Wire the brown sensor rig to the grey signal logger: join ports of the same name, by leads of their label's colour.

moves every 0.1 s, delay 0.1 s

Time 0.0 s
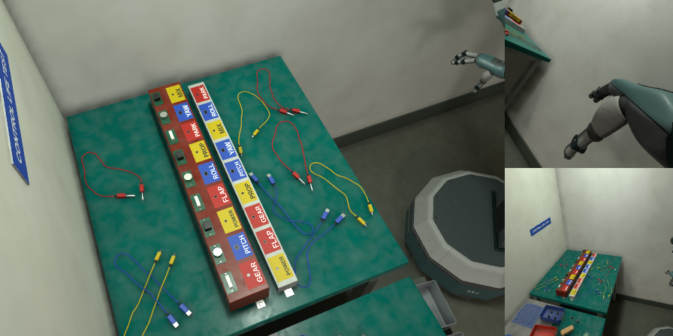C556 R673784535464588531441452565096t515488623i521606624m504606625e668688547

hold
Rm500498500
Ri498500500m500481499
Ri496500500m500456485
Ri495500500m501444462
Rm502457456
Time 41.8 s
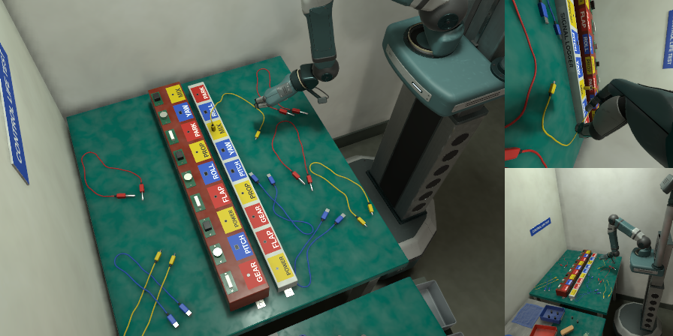C556 R505781500455578544422489438018t515524624i515569625m507543574e539653498

R533527519513496503500
R525527514511496502500
R516525509509497501500
R508515505505498501500
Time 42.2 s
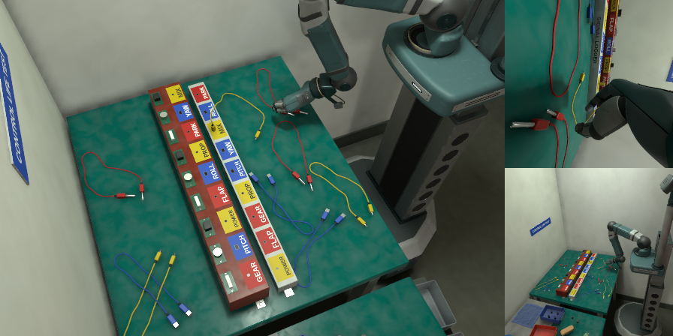C556 R520793509449566555426499433018t515524624i515569625m507543574e532672503

hold
hold
R499500500
R498501500
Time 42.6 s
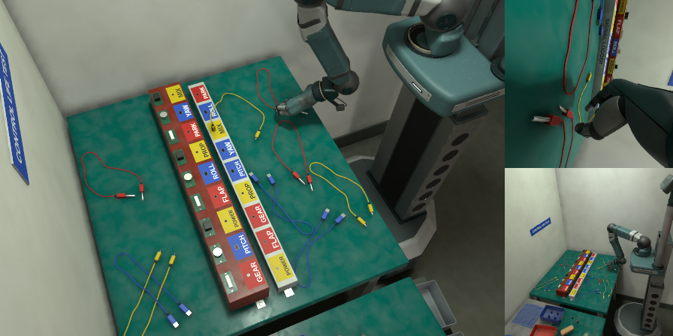C556 R521795510448564556427500432018t515524624i515569625m507543574e531678503

R492503503500501500500
R486506506
R484510506501501501500
R486513505
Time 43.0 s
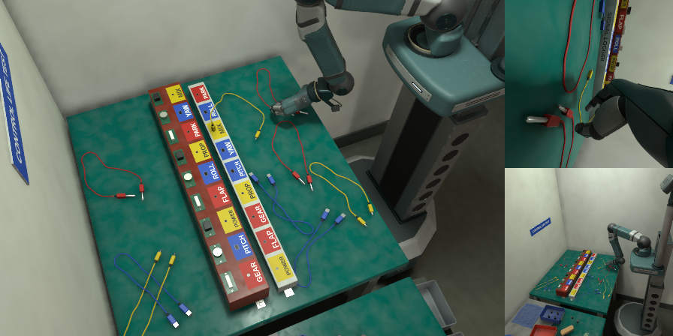C556 R516797511448564557426500433018t515524624i515569625m507543574e531678504

R491514503
R496512501
R502508500
R507503499
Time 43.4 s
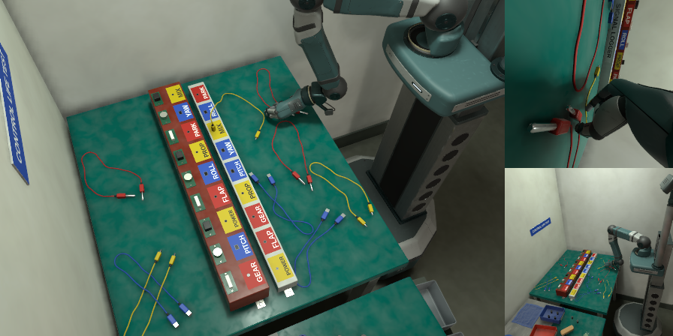C556 R513803513448563558426500433018t515524624i515569625m507543574e531683505

R510500498
R512499498
R513500497
R513500496500499500500
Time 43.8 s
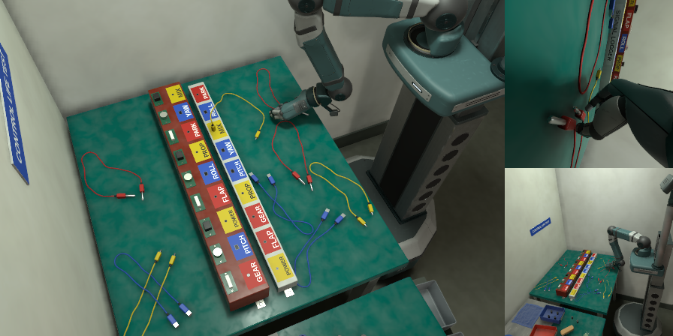C556 R518803512448563558426500433017t515524624i515569625m507543574e530685505

R512500496
R510500496500499500500
R506500497
R502500499
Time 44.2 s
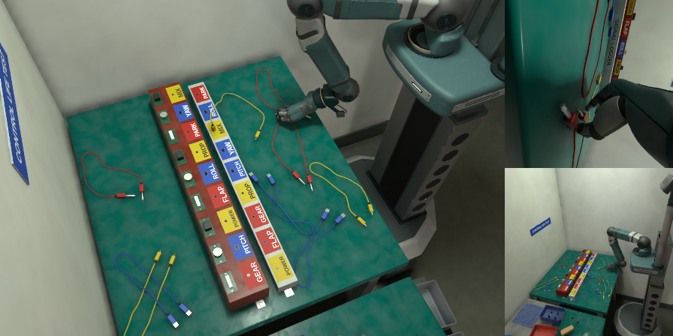C556 R522803510447563557427500432017t515524624i515569625m507543574e530687504

hold
Rt500505500i500496500
hold
Rt500505500i500496500
Rt500505500i500496500
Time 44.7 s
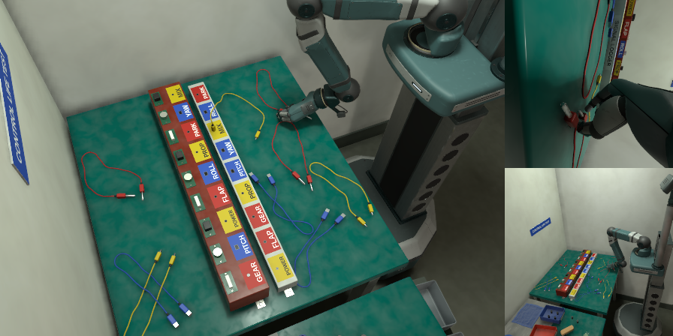C556 R523803510447563557427500432015t515526624i515568625m507543574e530687504

Rt500504500i500496500
Rt500504500i500496500
Rt500504500i500495500
Rt500504500i501495500
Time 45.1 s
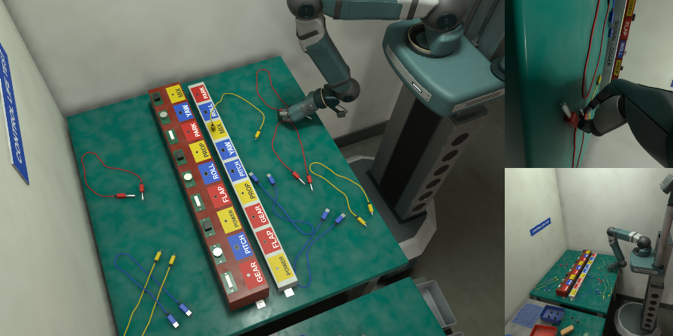C556 R523803510447563557427500432007t515532624i515563625m507543574e530687504

Rt500502500i500499500
Rt500503499i500497499
Rt501507497i501493497m500500497
Rt501510496i502489496
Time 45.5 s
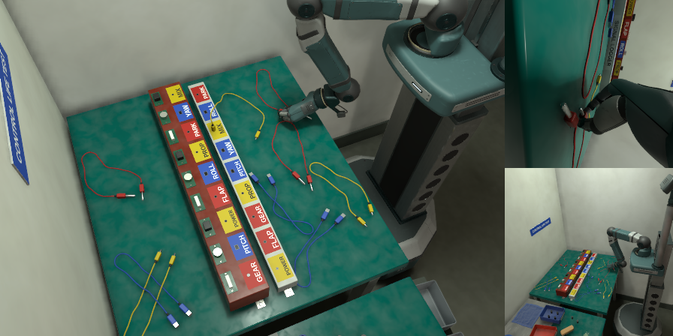C556 R523803510447563557427500432004t515534625i515561626m507543574e530687504

Ri502490497m500500497
Rm500500497
R500499500m500500497
R500495500t500508498m500500497
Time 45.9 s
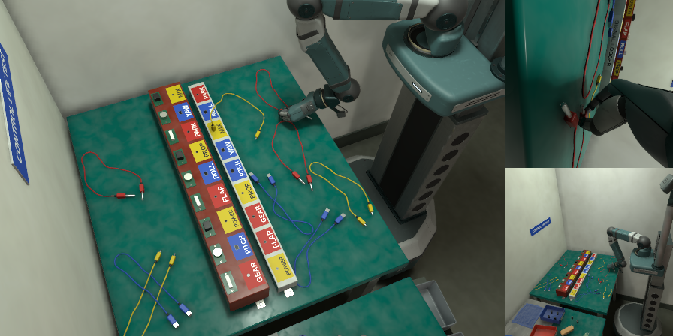C556 R523803510447563557427500432001t516535623i516559625m507543571e530687504

R500491500m500500497
R500487500
R500485500m500500497
R500490500
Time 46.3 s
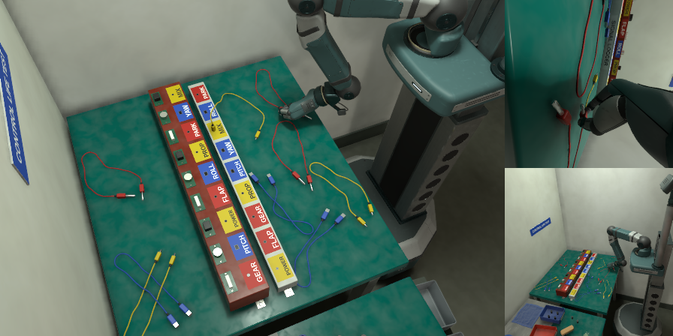C556 R523799510447563557427500432002t515535624i516559625m507544567e530684504

Rt501508498m500500497
hold
hold
R490491502m500501499
